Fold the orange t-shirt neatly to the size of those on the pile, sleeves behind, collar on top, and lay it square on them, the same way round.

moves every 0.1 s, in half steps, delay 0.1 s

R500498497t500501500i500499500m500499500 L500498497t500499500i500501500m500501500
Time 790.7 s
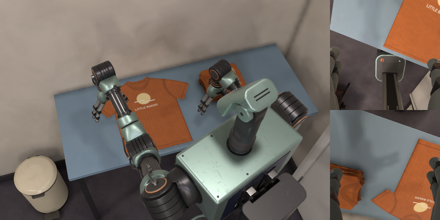C556 R556851499500600500420500440126t500425646i512574647m488574647e605813440 L444819470500600500580500560126t500575645i512426647m488426647e480786404

R498498499t500509500i500491500m500491500 L496500495500502500500t500491500i500509500m500509500
R497498500500502500500t500512500i500488500m500488500 L492500491500504500500t500488500i500512500m500512500
R494498501500504500500t500511500i500489500m500489500 L485504486502506501500t500489500i500511500m500511500
R490498503502506501500t500508499i500490499m500490499 L479506481502510501500t500492500i500511500m500511500
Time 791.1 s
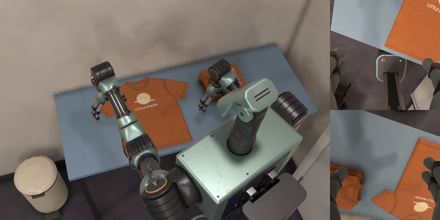C556 R555851499500600500419500441112t500435646i512563647m488563647e605813440 L443819469500600500581500558112t500565646i512436647m488436647e479786403

R488498506502506501500t500506500i500489500m500489500 L471508475500512500500t500493500i500511500m500511500
R485500509500508503500t500506500i500489500m500489500 L465510473500516500500t500494500i500511500m500511500
R481500511500510503500t500506500i500488500m500488500 L461512469503520500500t500494500i500511500m500511500
R479500511502510501500t500507500i500489500m500489500 L459512465504524501500t500494500i500511500m500511500
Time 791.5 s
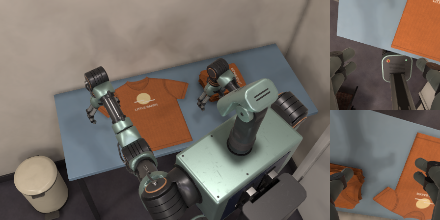C556 R553851501499600500416499446091t500443646i512551647m488551647e602813441 L436822465500600500587500549091t500557646i512449647m488449647e476789400

R477498513502510501500t500508500i500489500m500489500 L458512462503526502500t500493500i500511500m500511500
R476498512500512503500t500508500i500488500m500488500 L461512462500526503500t500492500i500511500m500511500
R477498513500512503500t500509500i500488500m500488500 L464510465502528501500t500491500i500512500m500512500
R477498513499510502500t500509500i500489500m500489500 L467508464503528502500t500491500i500512500m500512500
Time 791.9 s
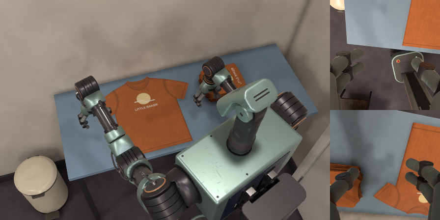C556 R547851504497600500412498453068t500452646i512537647m488537647e597813442 L428825457499600502595501532070t500548646i512462647m488462647e471793394

R476498512499510502500t500509500i500495500m500495500 L470506467503528502500t500491500i500505500m500505500
R474496510502510501500t500511500i500495500m500495500 L473508469503528502500t500491500i500505500m500505500
R477496510502510501500t500512500 L476506469502530504500t500489500
R475496509500510503500t500503499i500496499m500496499 L479504468502530504500t500497499i500504499m500504499
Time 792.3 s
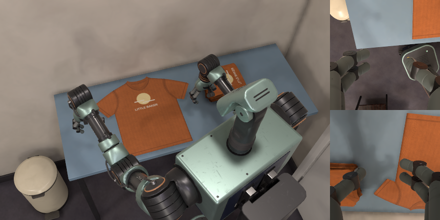C556 R542851507496600500409497459049t500464646i512529647m488529647e591812444 L422827451498600505599502511050t500538646i512470647m488470647e467796388

R475496509500510503500t500510498i500490498m500490498 L481504470503530502500t500490498i500510498m500510498
R474496510500510503500t500504499i500498499m500498499 L482504471503532502500t500497499i500502499m500502499
R475496509499510502500t500511498i500494499m500494499 L485504473502532504500t500489498i500506499m500506499
R473494509500510500500t500499501i500505501m500505501 L488502476502532504500t500499501i500496501m500496501
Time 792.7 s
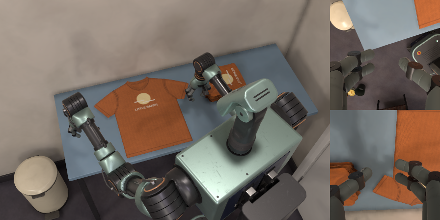C556 R536851509495600500406495466034t500472645i512523646m488523646e586811446 L418828445497600507599504488036t500530645i512476646m488476646e465799382

R474496508502508501500 L491502475503532502500i500496501m500496501
R474494508500508503500 L493502477503532502500
R474494508500510503500 L496500476502534504500
R472492506500510503500 L497500478502534504500
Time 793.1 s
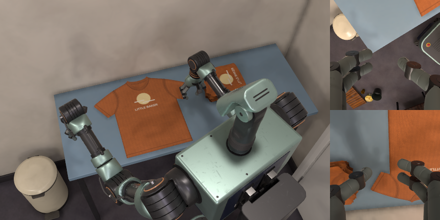C556 R530850511494600500404494473039t500471645i512527647m488527647e580809447 L415829440496599510593507465038t500528646i512473647m488473647e463801376

R472492506500508500500 L500500480502534504500
R472492506500508500500 L500500480502534504500
R472492506499508502500 L503500482503536502500
R474492505500508503500 L503500482505536504500
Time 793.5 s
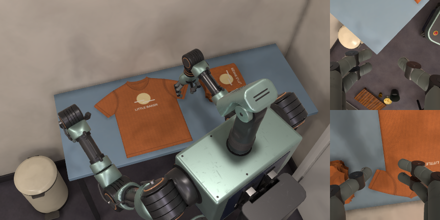C556 R524849513493600500402494479039t500471646i512527647m488527647e574807449 L415829436496599513581511443039t500528646i512473647m488473647e462803372

R472490504502506501500 L506500482505536504500
R472490504502506501500 L509498485504536505500
R472490504500508500500 L511498486502536504500
R472490504499508502500 L513498487503536502500
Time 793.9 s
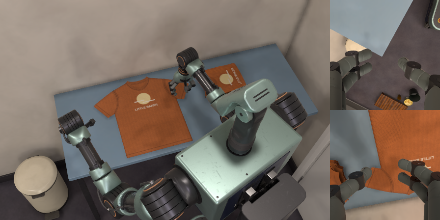C556 R518847514493600501402493484039t500471646i512527647m488527647e569805450 L417829433497599517562515423039t500528646i512473647m488473647e462805366

R470490502499506502500 L513500487505536504500
R470488502502506501500 L514500488505538504500
R472486501502506501500 L516498489504538505500
R472486501500506500500 L517496488505538506500
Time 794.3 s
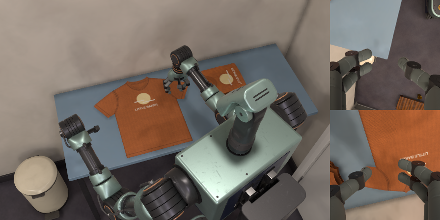C556 R511845515492600501401492489039t500471646i512527647m488527647e564802451 L419829431499598520539519410039t500528646i512473647m488473647e462807362

R472488501500506500500 L519496489506536505500
R472488501502506501500 L520498490505536504500
R472486501502506501500 L522498492505538504500
R472486501500506500500 L523496490506538505500
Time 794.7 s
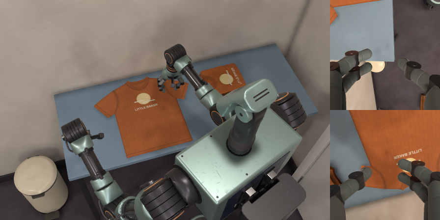C556 R505843515492600502401492493039t500471646i512527647m488527647e559799452 L423829430501597523512523403039t500528646i512473647m488473647e463809358

R471484498500506500500 L525496491506538505500
R470484497 L525496491506540505500
R471484498502504501500 L527496491506538505500
R471484498502506501500 L527494491508538506500
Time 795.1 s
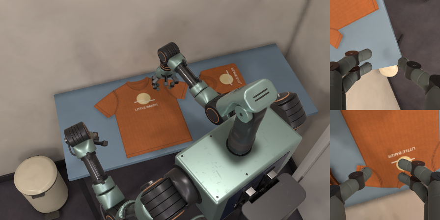C556 R498840515492600502400492497039t500471646i512527647m488527647e554795453 L428829428505596527483527405039t500528646i512473647m488473647e464810354

R472482496 L529496492508538506500
R472482496502504501500 L529496492508538506500
R471482495502504501500 L529494492509538505500
R472482494501504498500 L530494491509538505500
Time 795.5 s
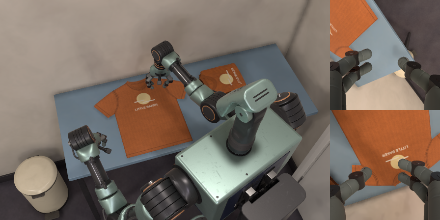C556 R492837514492600503400492500039t500471646i512527647m488527647e549792453 L434828427508595531457531415039t500528646i512473647m488473647e466811350

R474482495501504498500 L532494492508538506500
R474482495503504500500 L532494492509538507500
R474480495502504501500 L532492492511538506500
R473480492502504501500 L533494490511538506500
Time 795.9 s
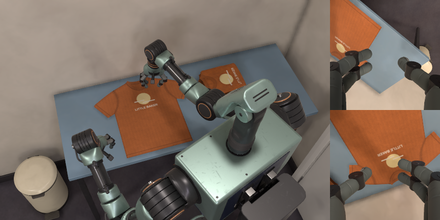C556 R485834513493600505400493503039t500471646i512527647m488527647e545788453 L440827426513593534434534433039t500528646i512473647m488473647e468812347

R473480492503504500500 L535492491511538506500
R473482492503504500500 L535492491512538507500
R473478492503502500500 L535492491512538507500
R475478490503502500500 L535490491512538507500
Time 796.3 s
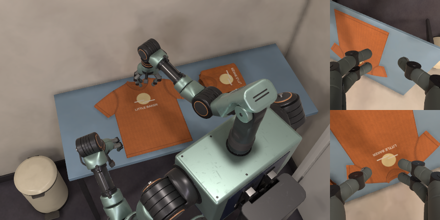C556 R479830512493600506400493506039t500471646i512527647m488527647e541784453 L447826424518591537416534457039t500528646i512473647m488473647e470813343

R475478490503504500500 L536490490512538507500
R475480490503504500500 L536490490512538507500
R477480490503502500500 L534492489512534507500
R482480491503502500500 L531490489512530507500
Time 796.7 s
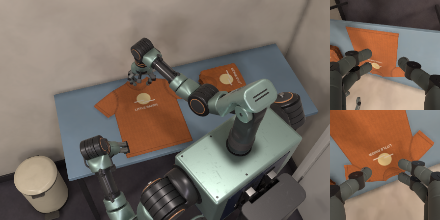C556 R473826510494599509401493508039t500471646i512527647m488527647e537779452 L454824423524589539406532485039t500528646i512473647m488473647e472814340

R483482492 L526492492511526506500
R488486493503502500500 L522492494508522503500
R492490494 L516494495506516502500
R495492496502500501500 L512496494506512502500
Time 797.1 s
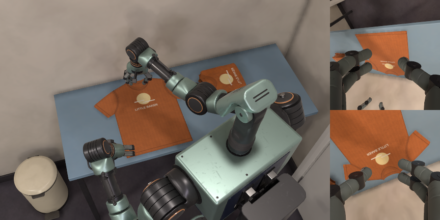C556 R469823508495599510401494509039t500471646i512527647m488527647e534775452 L459823421528587541404529504039t500528646i512473647m488473647e474815338

R498494499 L508496496
hold
hold
hold
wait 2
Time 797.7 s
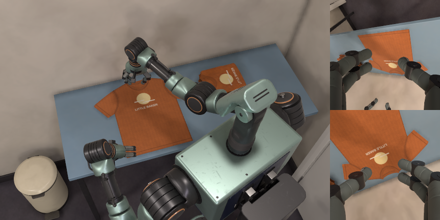C556 R469822509494599511401493509039t500471646i512527647m488527647e533775452 L460822421529586542404528508039t500528646i512473647m488473647e474815337

R505498496 L504498498
R506496495 L507498498500502500500
hold
hold
hold
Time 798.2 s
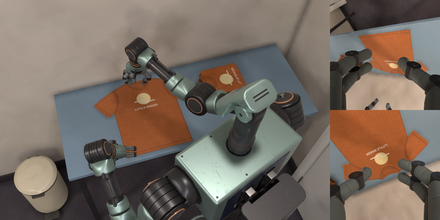C556 R469822508494599511401493509039t500471646i512527647m488527647e533776451 L461822421529586541404528509039t500528646i512473647m488473647e474815337

hold
B502495503
B507486509
B512476517
B516467523
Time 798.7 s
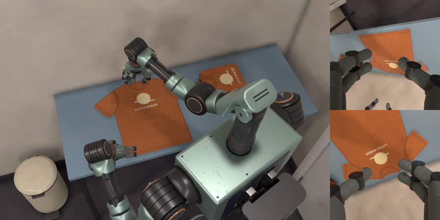C556 R468822508494599511401493508039t500471646i512527647m488527647e534775453 L461822421529586542404528508039t500528646i512473647m488473647e476815338

B520458528
B525450533
B528446538
L501498498 B530442541
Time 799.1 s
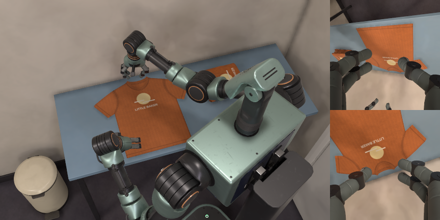C556 R466822519493599510400493500039t500471646i512527647m488527647e535775468 L465822431525586544404528500039t500528646i512473647m488473647e487815349

B531440542
B532438543
B531440542
B529442540
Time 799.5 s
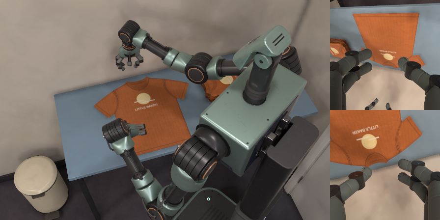C556 R459822532492599509401493488039t500471646i512527647m488527647e534775490 L469822445520586547405528489039t500528646i512473647m488473647e500815366

B527446537
B524453533
B521459529
B516468522
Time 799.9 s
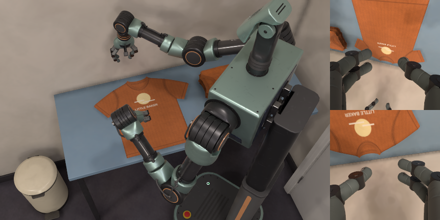C556 R452822544491599508403493477039t500471646i512527647m488527647e531775510 L472822459514586548407528478039t500528646i512473647m488473647e511815383

B511477516
B506486510
hold
hold
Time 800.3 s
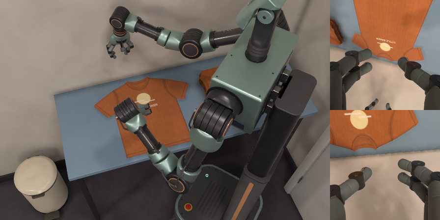C556 R448822550490599507404493472039t500471646i512527647m488527647e529776519 L472822466512586549408528473039t500528646i512473647m488473647e516815391

hold
hold
hold
hold
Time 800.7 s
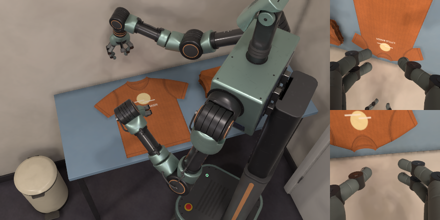C556 R448822548490599508404493472039t500471646i512527647m488527647e529776519 L473822464512586549408528473039t500528646i512473647m488473647e516815391

hold
hold
hold
hold
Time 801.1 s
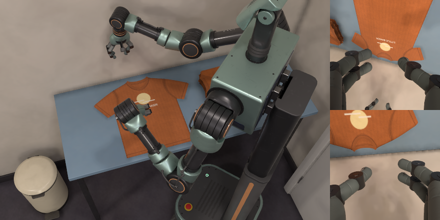C556 R448822549490599508404493472039t500471646i512527647m488527647e529775519 L472822465512586549408528473039t500528646i512473647m488473647e516815391

hold
R504502501 L502502501
R503510502e498508503 L502510501e499512504
R504520501e498520503 L504520501e498524503
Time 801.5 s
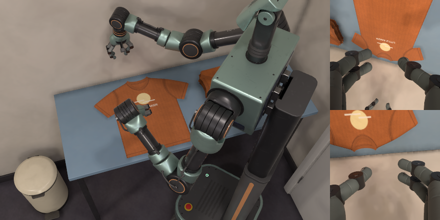C556 R448822549490599508404493472039t500471646i512527647m488527647e529776519 L472823465512586549408528473039t500528646i512473647m488473647e516815391

R503530500e498530503 L503530500e498534503
R503538500e499536502 L503538500e500540503
R503546500e500540503 L503548500e503542502
R504548501e500540503 L503550500e504544501
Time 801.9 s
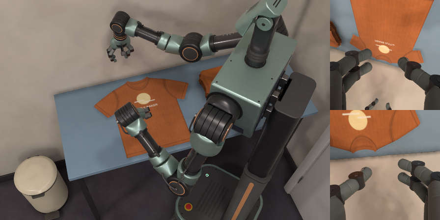C556 R448829549490599508404493472039t500471646i512527647m488527647e529782520 L472829465512586549408528473039t500528646i512473647m488473647e516821391

R506548499e500540503 L503548500e502544501
R503542500e499538502 L503540500e499542504
R503536500e498538503 L503536500e496542505
R503536500e498538503 L503536500e496542505
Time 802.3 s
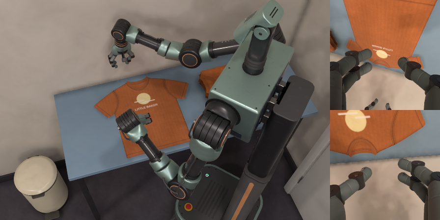C556 R448840549491599508404493472039t500471646i512527647m488527647e529791520 L473840465512586549408528473039t500528646i512473647m488473647e517830391

R503540500e499540502 L503540500e498542503
R503542500e499538502 L503542500e500542503
R503540500e499538502 L503540500e499542504
R503540500e499538502 L502540501e499542504
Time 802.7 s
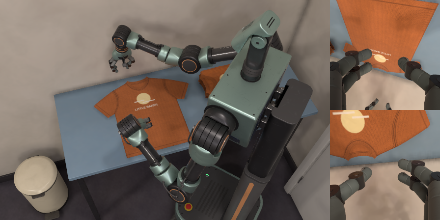C556 R448849549490599508404493472039t500471646i512527647m488527647e529800520 L473849465512586549408528473039t500528646i512473647m488473647e517840391

R503538500e499538502 L502538501e498542503
R503540500e499540502 L503540500e498542503
R503540500e499540502 L503540500e498542503
R506540499e499540502 L503542500e499542502
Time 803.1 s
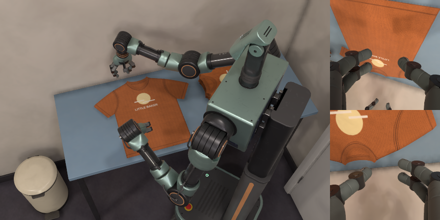C556 R448857549490599508404493472039t500471646i512527647m488527647e529809520 L472858465512586549408528473039t500528646i512473647m488473647e517849391

R504538501e499538502 L503540500e498542503
R503540500e498540503 L503540500e498544503
R503540500e498540503 L503540500e498544503
R503542500e499540502 L502542501e498544503
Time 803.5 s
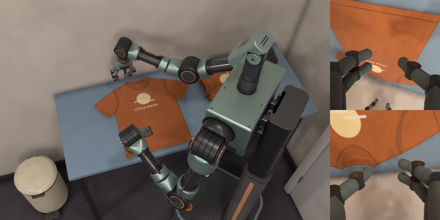C556 R448867549490599508404493472039t500471646i512527647m488527647e529818520 L473867465512586549408528473039t500528646i512473647m488473647e517858391

R503540500e499540502 L503540500e498542503
R503538500e499538502 L503538500e498542503
R503534500e499538502 L503534500e495542504
R503526500e498534503 L501526498e491538505
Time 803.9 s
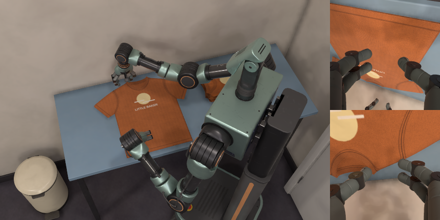C556 R448876549490599508404493472039t500471646i512527647m488527647e529828520 L473876465512586549408528473039t500528646i512473647m488473647e517867391

R503514500e498522503 L501516498e492524504
hold
hold
hold
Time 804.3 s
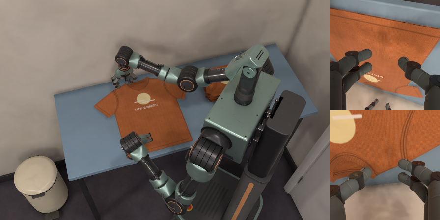C556 R448879549490599508404493472039t500471646i512527647m488527647e529833520 L472880465512586549408528473039t500528646i512473647m488473647e516872391

hold
L502500501
R503502500
R503506500 L502506501498500503500
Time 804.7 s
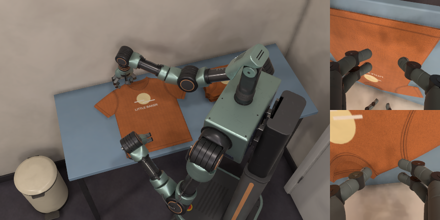C556 R448880549490599508404493472039t500471646i512527647m488527647e529833520 L473880465512586549408528473039t500528646i512473647m488473647e516872391

R503512500 L502512501494500505500
R502520501503500500500 L503520502491502505500
R500528503 L502526504487502507500
R500532500503500500500 L499530504485502509500
